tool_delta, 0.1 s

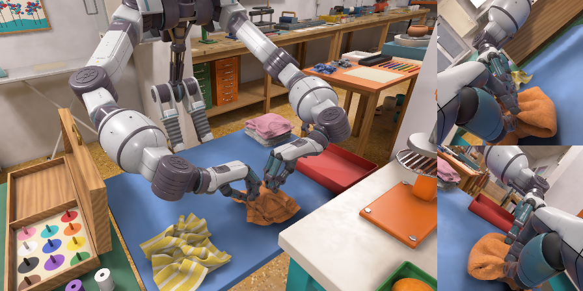R 55 526 590, 43 89 14, 80 -45 39, 0, tips 22 54 151, 25 71 155, 5 66 153. L 145 523 626, -35 90 -28, 82 43 38, 0, tips 23 -54 151, 36 -69 154, 6 -67 153. Base. Camera 585, -2 51 86, 100 5 0

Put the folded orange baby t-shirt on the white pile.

R508512484499501498500t504527487i503474489m501492496 L508495479501499498500t503473487i493521490m501508496 B500500500
